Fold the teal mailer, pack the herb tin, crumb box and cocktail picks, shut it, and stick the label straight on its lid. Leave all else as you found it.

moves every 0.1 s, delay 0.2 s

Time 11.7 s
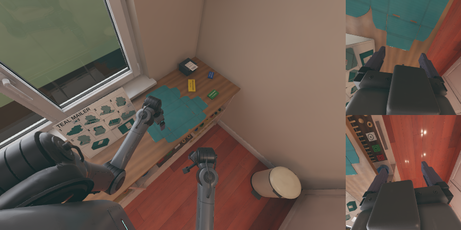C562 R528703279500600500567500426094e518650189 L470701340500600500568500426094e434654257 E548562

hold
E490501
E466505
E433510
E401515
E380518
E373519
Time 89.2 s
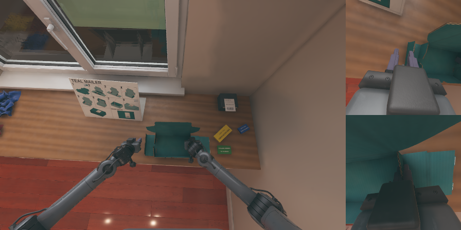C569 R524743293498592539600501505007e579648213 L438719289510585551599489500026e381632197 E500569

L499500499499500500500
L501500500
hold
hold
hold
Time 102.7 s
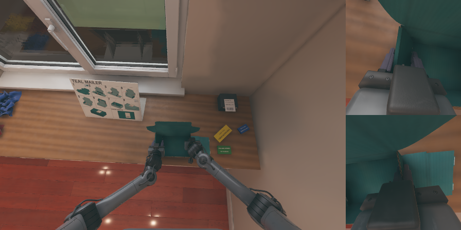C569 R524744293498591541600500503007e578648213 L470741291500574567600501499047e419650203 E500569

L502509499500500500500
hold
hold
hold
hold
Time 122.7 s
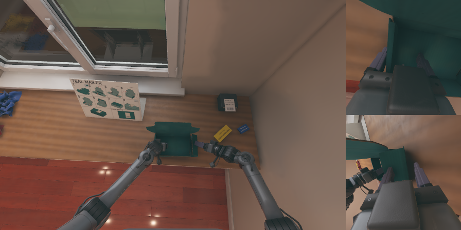C569 R535730287436566538572570500057e587646197 L473745286502597524600499498079e425651207 E500569

R485499503502502499500
R485497501501502497500
R485497500501502497500
R486497500502502496500
R487496501502501493500
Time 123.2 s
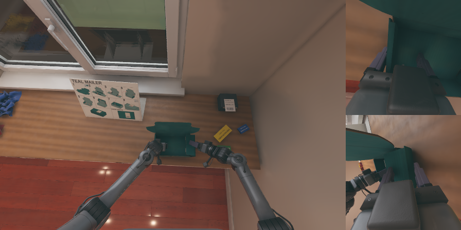C569 R526730288437565542572570500057e582647195 L473745286502597524600499498079e425651207 E500569

R490496501501500490500
R493497500500500489500
R497499500500501492500
hold
hold
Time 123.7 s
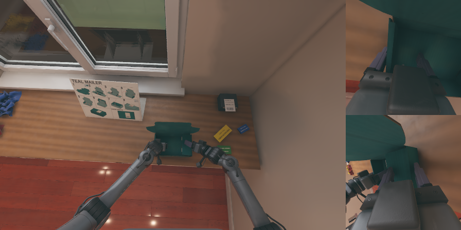C569 R520728288448573544582558500057e578648191 L473745286502597524600498498079e425651207 E500569

R501500500
R501500500500500499500
R500500500500500493500
R498501501501501487500
R497503501503501483500
R498505501504502482500e494501499
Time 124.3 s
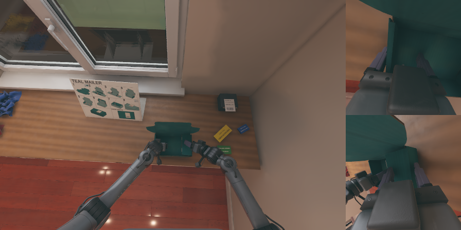C569 R520728289457578545587549500057e577648189 L473745286502597524600498498079e425651207 E500569

R499507501505502482500
R501508502506502482500
R502508502508502482500
R503508502510502483500
R504509503510502485500
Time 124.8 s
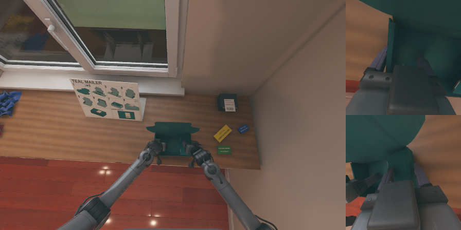C569 R519732289485582555598518500057e573649191 L473745286502597524600498498079e425651207 E500569

R504510503509501488500
R504512501506500492500
R504514500503500497500
R502514500
R502513500501500500493
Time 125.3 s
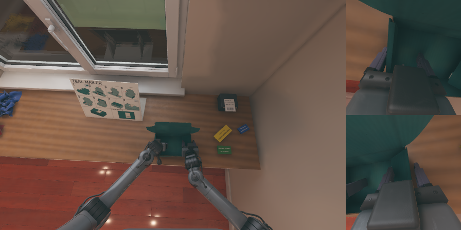C569 R520737290500575566600500500057e567650194 L473745286502597524600498498079e425651207 E500569

R501510500
R501508499500500500473
R502505500
R503504500500500499460
R505503500501501499472
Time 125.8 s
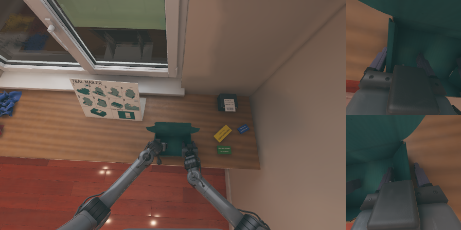C569 R520742290499575567600501501044e565651196 L473745286502597524600498498079e425651207 E500569

R504502500501500500490
R505501500502500499490
R506501500502499497490
R506500500502499495490
R507500500502500495490
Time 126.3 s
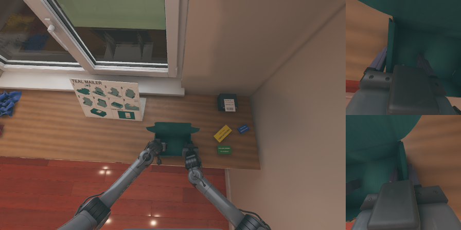C569 R521742290500575566600501500026e566651195 L473745286502597524600498498079e425651207 E500569

R505500500502500495490
R504499500502500495490
R504499500502501496490
R503500500502501497490
R502500500502500497491
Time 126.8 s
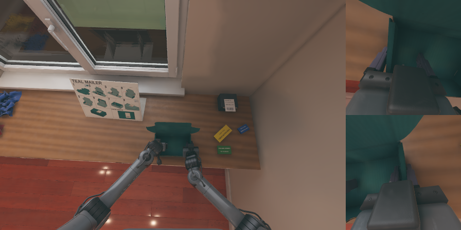C569 R523741290503575566600496501020e566651195 L473745286502597524600498498079e425651207 E500569

R501500500502500497492
R500500500502501498492
R500500500502500498493
R499500500502500498493
R500500500501500498493
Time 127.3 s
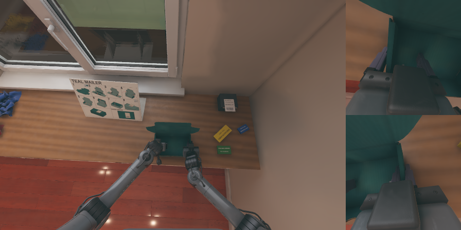C569 R523741290503575566600496500014e566651195 L473745286502597524600498498079e425651207 E500569

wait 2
R500504500501500498507
R500507500
R500510500
R500513500
R500514500
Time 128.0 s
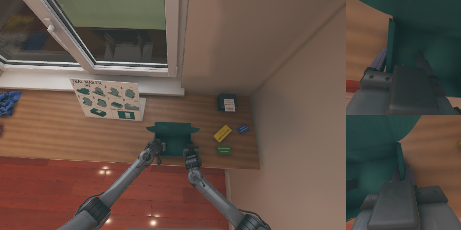C569 R523741290503575566600496500013e565651195 L473745286502597524600499498079e425651207 E500569

R500512500502500499507
hold
R500510500503500498525
R500507500503500499500
R499501501503501501500
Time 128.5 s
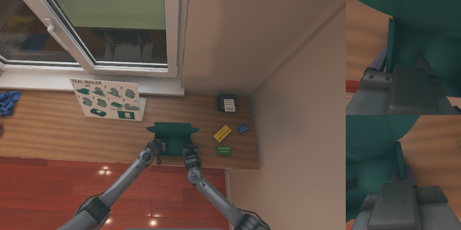C569 R523742290503576565600496500021e565651196 L473745286502597524600498498079e425651207 E500569

R499496501504501502500
R499492501504501503500e507499497
R500493500
R501497501501500501500
R500499500
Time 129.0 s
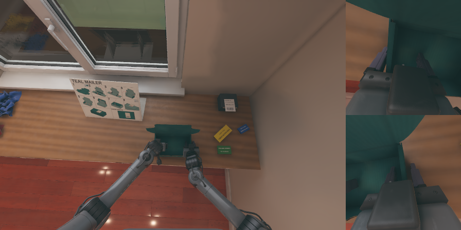C569 R523740290501575566600499500040e568650195 L473744286502597524600498498079e425651207 E500569

R502499500501500500500
hold
hold
R500493500 L499500498
R501484500 L499491498
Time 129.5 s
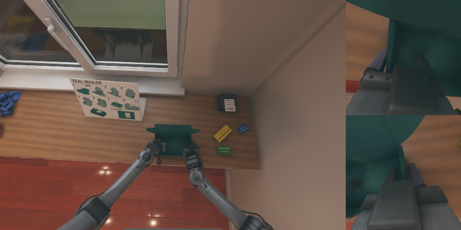C569 R523739290500574567600500500040e568650195 L473745286502597524600498498079e425651207 E500569

R504472498498500500500 L499474499
R509463496495500500520 L496460500
R517461493492499501500 L489459498501499500500
R523463490489499503500 L482464496501500499460
R527468489486499504500 L474472494501500499460
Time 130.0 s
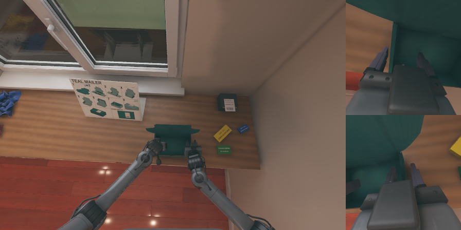C569 R525725289499578563600500500040e577648189 L471732285500597524600500499080e419650201 E500569

R529472488483498504500 L468479494502500498460
R530474488483498503500 L464484493502501498500
R529476488484499501500 L463486493502501498460e496494470
R527479488485500499500 L461487493502500497460e502495471
R522484489488501496500 L457486493502501497460
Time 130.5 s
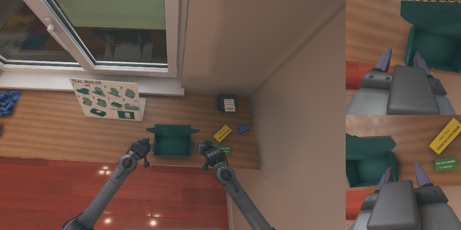C569 R541708283493592539600506502060e578645178 L455718281504596527600497498048e414647185 E500569

R515490492492502494500 L454484491502501497500
R508495497 L454484491502501497500
L454485491502501497500
R499501500499500500500 L454485491502501498500e511502501
L458486492502501498500e498502507
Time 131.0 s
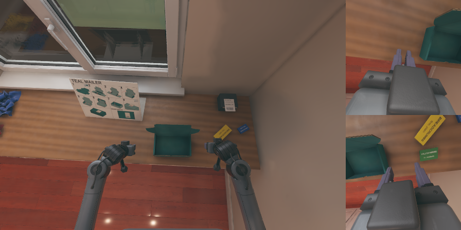C569 R550701279500597525600500500060e570647178 L431709276510595531600491496000e425646173 E500569

L469490495501500498500e494501508
L482494497500500498500
L493497499
hold
L500500501
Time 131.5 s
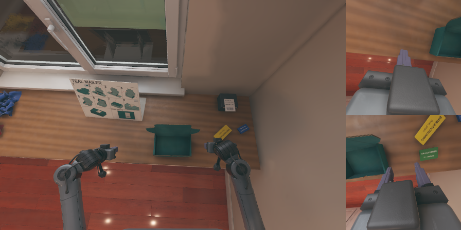C569 R549701279500597524600500500060e569647178 L414704272514593534599487495000e423647176 E500569

hold
hold
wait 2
R499500501
hold
hold
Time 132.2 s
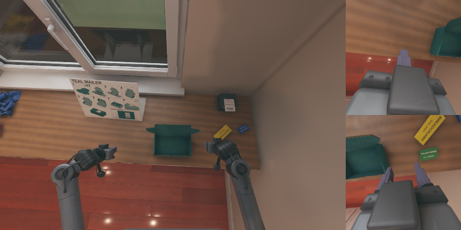C569 R549701279500597524600500500060e569647179 L414704273514593533599487495000e423647176 E500569

hold
B500499500
B503492500
B507483500
B508479500
L503501501 B505486500
hold
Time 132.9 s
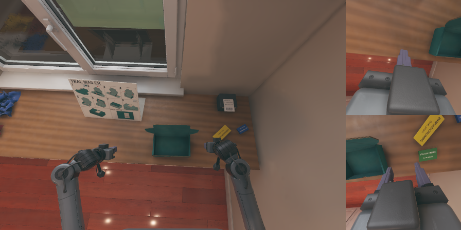C569 R549701280500597524600500500060e571647179 L414704273514593533599487495000e424647177 E500569

hold
hold
hold
hold
hold
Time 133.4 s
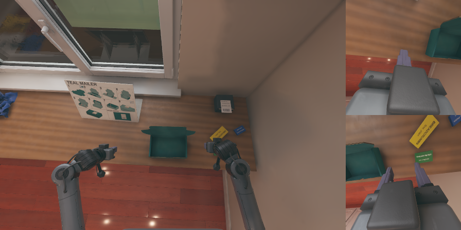C569 R549701279500597524600500500060e569647179 L414704273514593533599487495000e423647176 E500569

R500501500 L500501500
R500506500e500506500 L500506500e500506500
R500514500e500515500 L500514500e500515500
R500521500e501520500 L500521500e500520500
R500525500e503520501 L500525500e501520498
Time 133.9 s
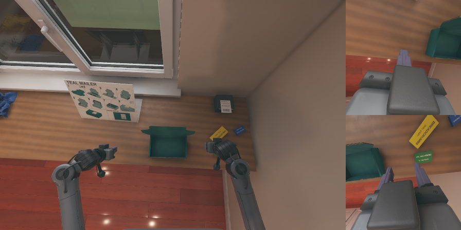C569 R549702279500597524600500500060e570647179 L414704273514593533599487495000e423647176 E500569

R500524500e503520501 L500524500e501519498
R500520500e500520500 L500521500e500520499
R500520500e499520499 L500520500e500520500
R499519500e499520499 L500519500e500520500
R500514500e496520499 L500514499e499520502
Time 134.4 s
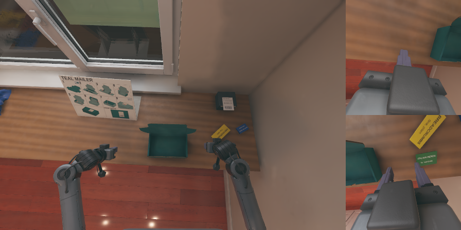C569 R549703280500597524600500500060e571648179 L414706273514593533599487495000e423648176 E500569

R500506500e496513499 L500506500e499513502
hold
hold
hold
hold
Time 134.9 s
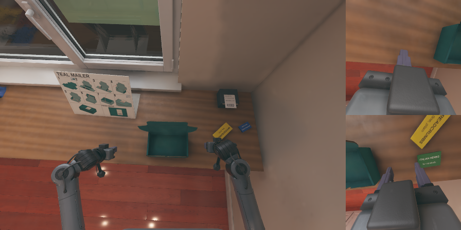C569 R549701279500597524600500500060e569647179 L414704273514593533599487495000e423647176 E500569

R503502500499504500522
R507504499499509501500
R512506499498517502500
R516508498497524503500
R518509499497529504500
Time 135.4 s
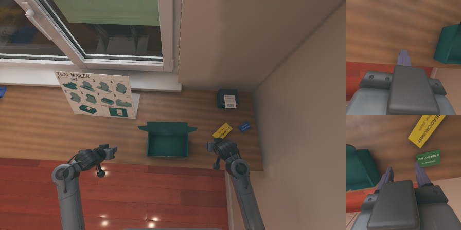C569 R551702279501597523600501490060e569647179 L414704273514593533599487495000e423647176 E500569

R518510498496531504500
R519510497496532504500
R519511498496532503500
R519511498496532503500
R519510498496533504500
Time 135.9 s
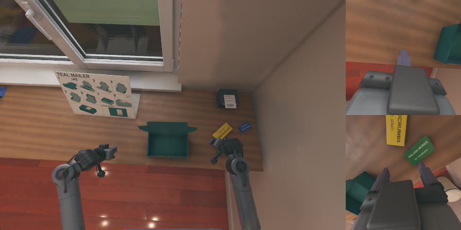C569 R561708278504599514578505437082e563648181 L414704273514593533599487495000e423647176 E500569

R519510497496532504500
R518509498496531503500
R518509498496529503500
R516509498497526503500
R511507498498520502500
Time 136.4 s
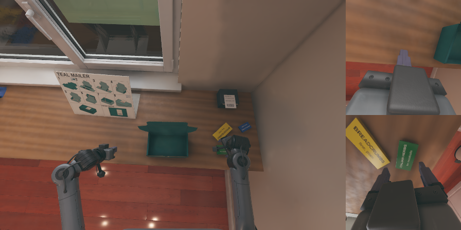C569 R572713277503600503527503404082e557650187 L414704273514593533599487495000e423647176 E500569

R508504499499512501500
R504502500499505500500
hold
R500500500500500500500
hold
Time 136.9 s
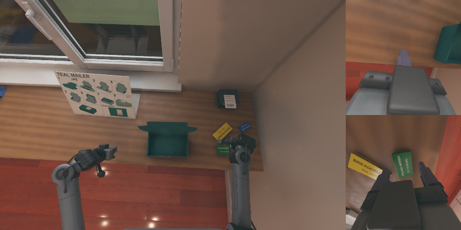C569 R576716277500600500500500400082e555650190 L414704273514593533599487495000e423647176 E500569

hold
R500504501
R500509501
R500516500
R500521500
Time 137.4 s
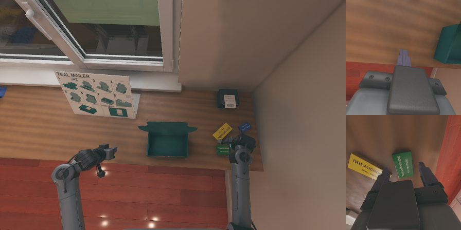C569 R576717277500600500500500400082e554650191 L414704273514593533599487495000e423647176 E500569

R500518501
R501511501
R501505500
hold
hold
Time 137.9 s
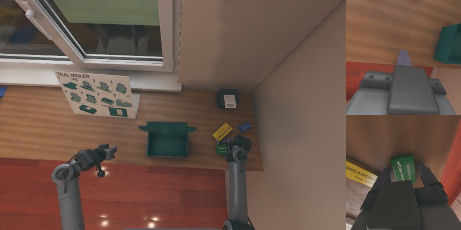C569 R577726277500600500500500400082e552651193 L414704273514593533599487495000e423647176 E500569

hold
R500500500500500500460
R500501500500500500460
R500501500500500500460
R500500500500500500460
R500499500500500500460
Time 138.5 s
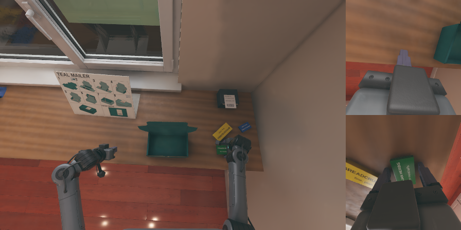C569 R577726277500600500501500400063e552651193 L414704273514593533599487495000e423647176 E500569

R500500500500500500490
R500499500500500500490
R500493500500500500490
R500487500
R501485500
R500486500
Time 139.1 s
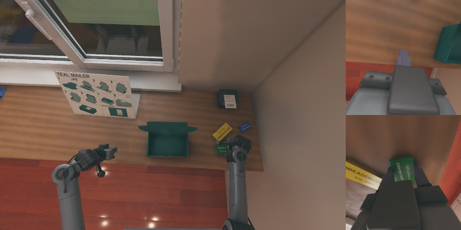C569 R577723277500600500501500400055e553650192 L414704273514593533599487495000e423647176 E500569

R500491500
hold
hold
hold
R495497501502495499500
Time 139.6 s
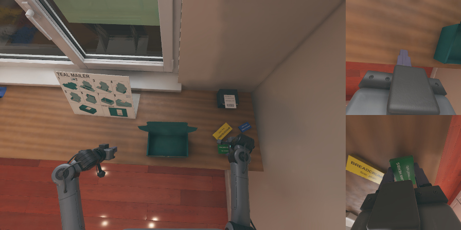C569 R577719277500600500500500400055e554650191 L414704273514593533599487495000e423647176 E500569

R488495500504489498500
R480491499508481496500
R472487500513474494500
R467485500515470494500e517490463
R465484500514468494500e526489467
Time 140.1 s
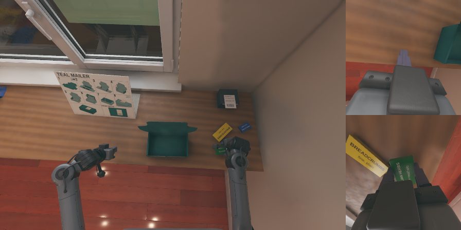C569 R568715277505599513528511405055e557648181 L414704273514593533599487495000e423647176 E500569

R464484501513467494500
R462484503511467494500
R459486504508467493500
R456488505505467492500
R454491507501467491500
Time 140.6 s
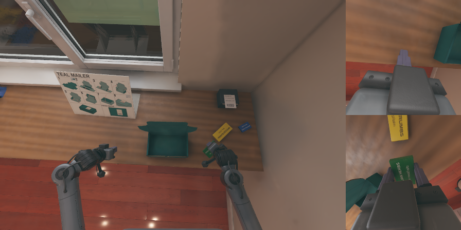C569 R547706278500593537580522444055e577643173 L414704272514593533599487495000e423647176 E500569

R452493508498469489500
R450495509497474490500
R451498509495479491500
R449500508493486494500
R448503507492493496500
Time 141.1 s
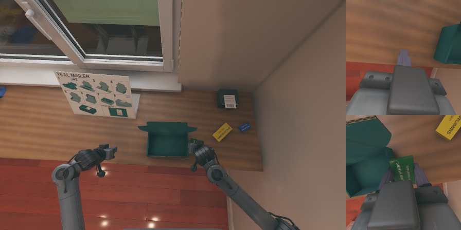C569 R521703281499594533600504494055e586646200 L415704273514593533599487495000e423647176 E500569

R452510505490497498500
R460517503488499500500
R469526501487500501500
R477533500487501501500
R486533499489501500500
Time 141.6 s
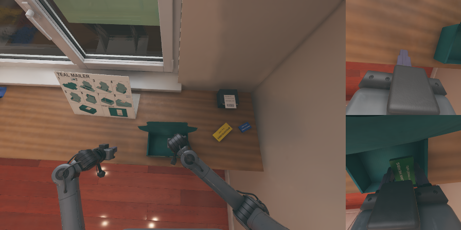C569 R497711283500599514600500500055e560651211 L414704273514593533599488495000e423647176 E500569

R492530498492500500500
R497521499495500500500
R499511500498500500515
hold
hold
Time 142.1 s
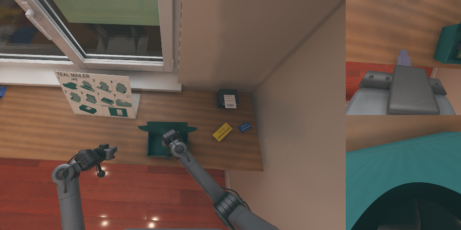C569 R492725283501600500600499500055e547650214 L414704273514593533599487495000e423647176 E500569

hold
hold
R500500500
hold
hold
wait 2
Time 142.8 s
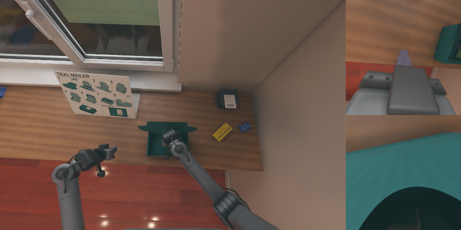C569 R492725283500600500600500500070e547650214 L414704273514593533599487495000e423647176 E500569

R500493500502500500500
R500484500504500500500
R502472500508501500500
R505463500511503501500
R513465498511508502500
R522472497510513503514
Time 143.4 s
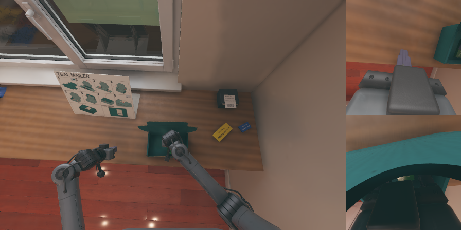C569 R493715283500600509600500499070e556651212 L414704273514593533599487495000e423647176 E500569

R533482495509521504500
R541491494508528506500
R547497494508531508500
R550499494509532509500
R550500494509533511500e522491456
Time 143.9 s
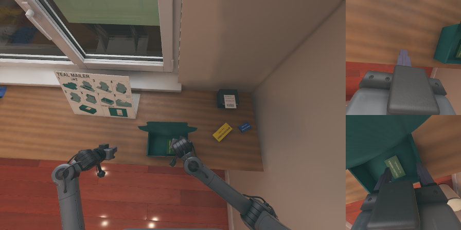C569 R509704281499596527592512463082e578649204 L414704273514593533599487495000e423647176 E500569

R549499495508532512500e503492443
R548500496506529512500e482492437
R548501499504526512500e465492441
R547504505500518509500e453496462
R545507512496508506500e446503492
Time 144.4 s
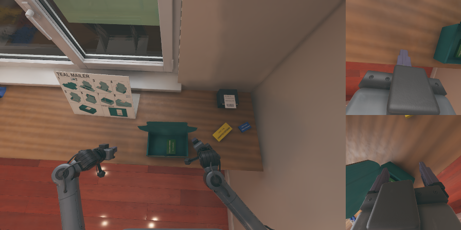C569 R537704279498591540551536422084e575644174 L414704273514593533599487495000e423647176 E500569

R540511521491499502500e450512525
R536514527487491499500e464516551
R533514531486487497500e485515564
R533513532485486495500
R532513531484486494500
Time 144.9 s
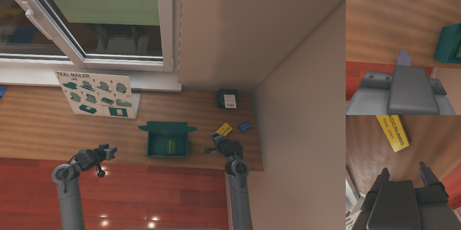C569 R559709289494596527546526415084e553650189 L414704273514593533599488495000e423647176 E500569

R530512529485487495500
R523508522489490496500
R515504513494494498500
R506503505
R501501501499500500500
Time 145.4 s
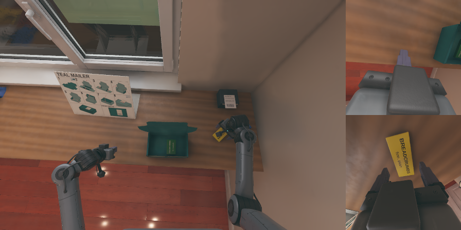C569 R574715304500600501566501425084e562650216 L415704273514593533599487495000e423647176 E500569

hold
hold
R500504500
R500510500
R500517501
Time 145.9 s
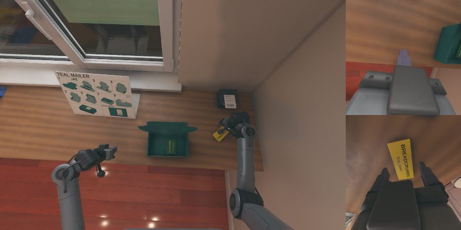C569 R575716305500600500567500425084e562650217 L414704273514593533599487495000e423647176 E500569

R501521501
R501517501
R500511500
R500506500
hold
